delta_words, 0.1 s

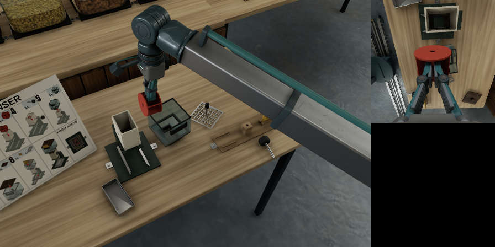R -92 670 615, -9 99 -5, -47 1 88, 2. Base. Camera 1750, 1 79 61, 100 -1 0

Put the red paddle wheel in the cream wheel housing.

R left 64 down 1 near 13 tipleft 1 close 2 B500500500
